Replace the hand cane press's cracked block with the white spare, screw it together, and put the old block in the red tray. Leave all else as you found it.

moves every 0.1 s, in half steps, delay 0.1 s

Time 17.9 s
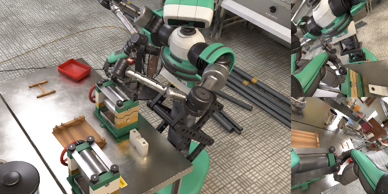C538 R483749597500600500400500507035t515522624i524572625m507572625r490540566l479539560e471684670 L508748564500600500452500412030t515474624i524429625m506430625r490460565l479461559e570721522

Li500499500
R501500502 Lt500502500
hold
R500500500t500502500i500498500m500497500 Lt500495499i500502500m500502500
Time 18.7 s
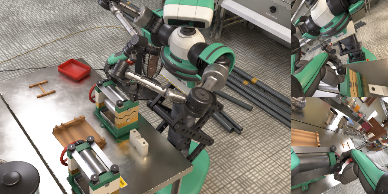C538 R483750597500600500400500507027t515525624i524568625m507567625r490540566l479539560e471685669 L508749564500600500450500413026t515472624i524431625m506432625r490460566l478461560e570721522

R500500500500492500500t500503500i500501500m500499500 L499498498500492500500t501489497i499506499m500505498r500500499l500500499
R500500500500478500500t500503500i500501500 L501500497500478500500t503472489i498515495m499514494r500500497l501500497
R501500502499448498500t500507498i499495499m500495498l500500499e492510553 L502500499498448501500t505459479i497524491m499522490e546496482
R501500502499416498500t502523492i498486496m499487494r500500498l500500497 L502500499498420501500t506462480i497523491r500500497l501499497
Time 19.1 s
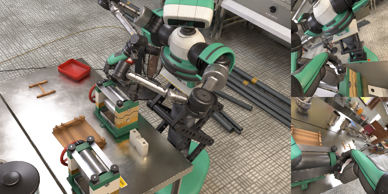C538 R483750597501600500401501489023t516528624i524567625m506566625r490540566l479539560e470686674 L508749564500600500466500406020t514468623i524433625m506435624r490460564l479461557e574721521

R501498502500400500500t503530488i498483495m499483493r500500497l501500497 L503498501498402501500i497523491r500500497
R501498502498396501500t503530488i498483495r500500497e489552606 L503498501501398502500t506465483i497521492m499519492r500500497l500500498e594494476
R501498502498396501500t503532486i498481494m500483493r500500497l501501497 L503498501501398502500t506469486i497519494m498516494r500500497l500500498
R502498503498394501500t503533485m500483492r500500497 L503498501501400502500t505473489i497515495m498513495r500500497l500500498
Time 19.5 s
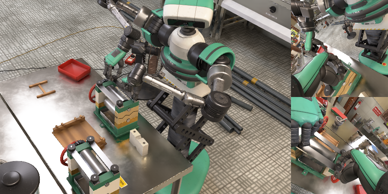C538 R483750597500600500439501421020t515530623i525566625m507564625r490540562l479540556e468696695 L509749564500600500542499409019t514469623i525433625m506435624r490460560l479460554e592720516

R501498502500396500500t503530487i497483494m499484493r500500497l500500498 L503500501501400502500t505478492i497512497m499511496r500499497l500499498
R501498502500404500500t503523491i497486495m499487494r500500497l500500498e504536543 L501500502500402500500t504484495i498510498m500507498l500499498e562482500
R501498502499436498500t502517495i498490497m499490496l500500498 L502498503500402500500t503487496i498508498m500505498r500499498l500499498
R501498502499472498500t502514496i499491498m500491497r500501498l500501498 L501498504500404500500t502488497r500499498
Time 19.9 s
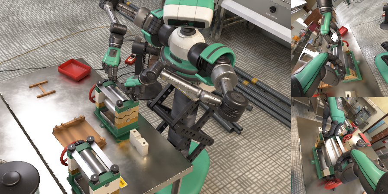C538 R482750597500600500488500401020t515530623i524566625m506565625r490540559l479540553e468704705 L509749564501600500587499450021t515470624i524433626m506436625r490459557l478459552e604717516

Rt501513496l500501498 L499498503501434502500m500504499l500499499
Rt501512496m500492497r500501498 Lt503483495i498509498m500506498r499498499
Rt501511497i498492498m500493497r499501499l500501499 L501500502500494500500t504480494
Rt501513496i498491497m500492496r499501499
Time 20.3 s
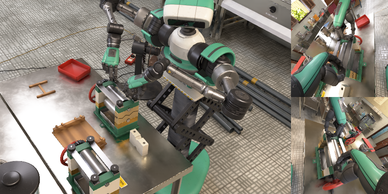C538 R482750597500600500491500400021t515529624i524566626m506565625r490541557l478541551e468704705 L509749564499600500597500477021t514470624i524434626m506436625r490457556l478458551e606715516

Rt501517495i498490497m500490496r499502499 Lt504482494
Rt501514496i499491497m500492497 L498500501t503487496i499507498m500505498
R503500501t500505499i500497499m500497499r501500500 Lt501495499i500503499m500502499
R498500501t500499500i500501500m500501500r500499500 L499502506t500501500i500499500m500499500
R473500503t500499500i500502500 L504502531i500498500
R449500507t500498500i500502500m500502500r500499500 L512502554t500501500i500498500m500498500e481490500
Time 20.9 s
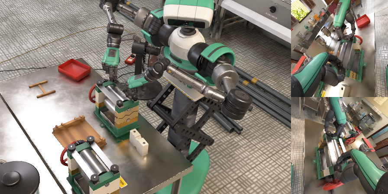C538 R482750597501600500491500400024t515528624i524568625m506566625r490542556l478542551e468704705 L509749565499600500597501477024t513473624i524433625m506435625r490457556l478458551e605715516

R479500523i500501500m500502500 L523500521t501500500i500497500m500499500e516492502
R538500535m500503500r500499502l500499501 L528498460i500499500m500499500
R578498509t500499500r500499504l501497503 L502500424t501502500r500502504l501502502
R587500469i501491499 L471502423
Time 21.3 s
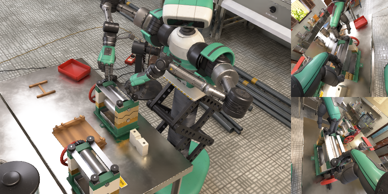C538 R480750602501600499490499401034t515526624i523583627m506568625r490541557l478541552e469706708 L512749565499600500597501477032t514473624i524430626m507423627r490457556l478458551e610715517

R541502449i500484498l501499502e483472442 L456502477m500508498r500501502l500501502
R474500453i500495499m501493498r500500502l500500501e488484457 L463498541i499503500m500501500r500500502l500500502
R425500492t500499501i500499500l500500502 L495498580r500500503
R421500536i500502500r500500502 L532498574r500500503l500500502
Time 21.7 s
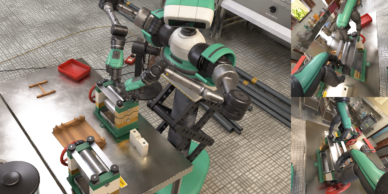C538 R483750593501600501491501400034t527519625i524567625m506568625r490540561l478539555e467703700 L506750566500600500597500477035t507482624i524431626m506432625r490459561l478460554e601715516

R464500555t491506500m500500501r500500502l501500502 L549500523t510493500
R535500549t492507498i500501500r500500502 L541500456t504496500r500500502l500500502
R578500506t498502499r500500502l500500503 L506500422t501499500r500500502e541506504
R589502468t499500500i501491500r500500502l500500502e488468453 L470502422t499500500r500500502l501500502e493500500
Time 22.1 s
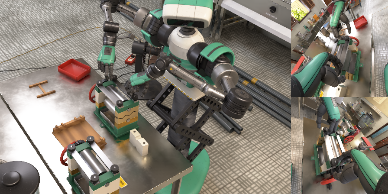C538 R480750602501600499490499401035t515526624i522583626m506569626r490540563l479539557e469706708 L512749566499600500597501477033t516475624i524430626m507423627r490459563l478460556e610716516

R542502451i500484499m501498499e483470442 L456502477i499505499m500507498r500500502e456492495
R470500455i500495499m501494498e488486457 L463498541m500501499
R425500492i500500499r500500501 L494498578l500501501
R419500534i500502500l500500501 L532498574m500499500
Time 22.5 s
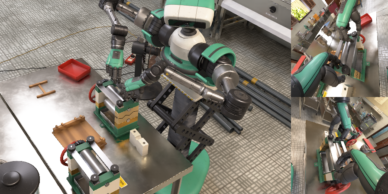C538 R484750592501600501491501400032t523520625i524567625m506569625r490540565l479539559e467702700 L505749564500600500597500477033t509480624i524431626m506432625r490459565l478460558e602714516

R466500554t490506499 L549500523t509492500
R535500549t493507498 L541500456l501500501
R578498509t498502499 L506500422t501499500
R587500469t499500500i501492499m500501500e489468454 L470500422
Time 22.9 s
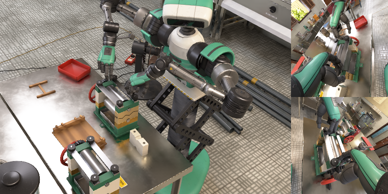C538 R481750601500600499490499401035t514526624i523582627m505571626r490540566l478539560e469706708 L511749564500600500597500477034t516475624i525427626m507426626r490459566l479461559e610716516

R542502451i501484499m501498500 L456502477m499507499
R474500453i500495500m501493499 L464500543m500501500e437484499
R428498493i500499500m500498500 L495498580
R421498536i500501500 L532498574t501499500
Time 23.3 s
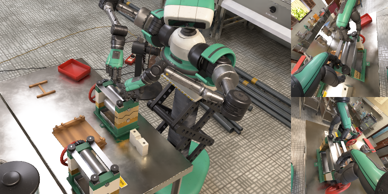C538 R483750593501600501491501400034t526518625i524567626m506568625r490540566l478539560e467702700 L506749566500600500597500477036t508482625i524431626m506431625r490459566l479461559e601714516

R464500555t491507500m500501500 L549498523t508492500
R535502549t494506499i500501500 L540500455
R579500507t499502500 L506500419t501499500
R589500468t499500500e488468453 L470502422m499505499
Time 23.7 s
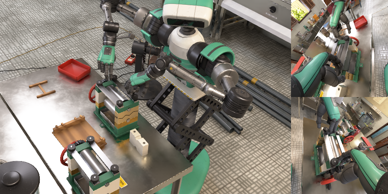C538 R480750602501600499490499401035t515525624i522582627m506569625r490540566l478539560e469706708 L512749566499600500597500477033t515475625i524430626m507423627r490459566l479461559e610716517

R541500449i501484498e483470442 L456500477m499507499
R472500454i500495499m501493498e487490458 L462498544m500502500
R426500494i500499500m500498500e497512502 L495498580e463482498
R421500536i500501500e510522541 L532498574t501499500m500499500
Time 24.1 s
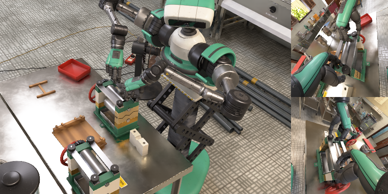C538 R483750593501600501491501400034t526519625i524567625m506568625r490540566l478539560e467703700 L506749566500600500597500477036t508482625i524431626m506432625r490459566l479461559e601714516

R466500554t490507499i500501500 L548500521t508492499
R536502548t494506499i500501500 L541500456t503496499
R579500507t499502499 L505500420t501499500
R589502468i501492499 L470500422t500501500
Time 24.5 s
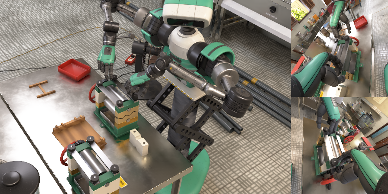C538 R480750602501600499490499401035t514525624i522582626m506568626r490540566l478539560e469705708 L512749566499600500597500477033t516474624i524430626m507423627r490459566l479461559e610715517

R542502451t501499500i500484498m501498499 L456502477t499501500m500507498
R472498454i500495500m501493498e488486457 L462498544m500502499
R425496492i500499500m501499499e500504500 L495498580
R421498536i500502500e512520543 L532498574m500499501
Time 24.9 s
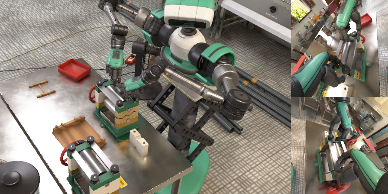C538 R483750593501600501491501400034t527518625i524567625m506568625r490540566l478539560e467703700 L506749566500600500597500477036t507482624i524431626m506432625r490459566l479461559e601714516

R467500555t491507500 L548498521t509492500
R535502549t493507499 L541500456
R578500509t498502499 L505500420t501499500
R589500468t499500500i501491499 L470502422m499506498e497500499
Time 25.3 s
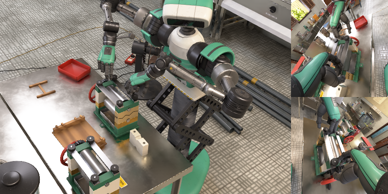C538 R480749602501600499490499401035t515525624i522582626m507569625r490540566l478539560e469705708 L512749566499600500597500477034t516475624i524430626m508423627r490459566l479461559e610716516

R542502451i501484499 L456502477m499507498
R472498454i500495499m500493499 L462498544t499500500m500502499
R426500494i500499500m500498500 L495498580
R421500533i500502500e510520541 L532498574t501499500m500499500
